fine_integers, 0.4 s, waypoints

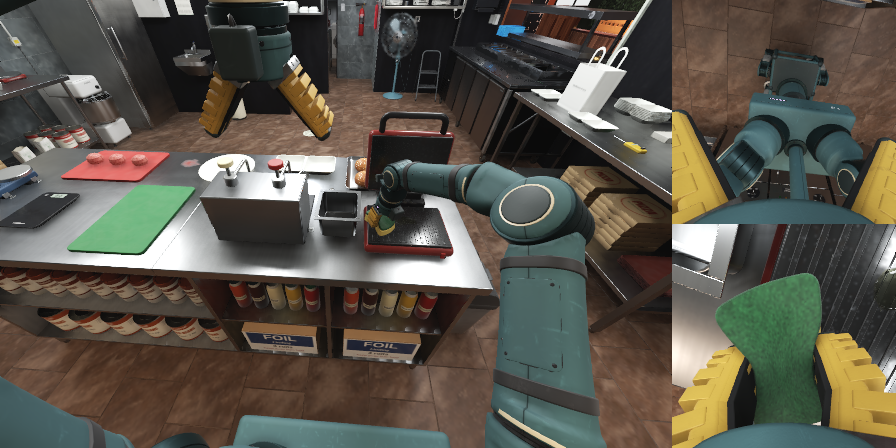R 700 -98 134, 21 11 -97, 47 -88 0, 36. L 379 104 546, 0 0 -100, 0 -100 0, 87. Camera 92 6 672, 73 5 -68, 7 -100 0
69968,-9779,13408,-29715,-7376,-3613,3584,37884,10375,54644,31415,-3,15,8695

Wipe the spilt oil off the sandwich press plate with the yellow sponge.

75856,-13330,11056,-30924,-2626,-3700,3077,37938,10360,54638,31419,-8,3,8702
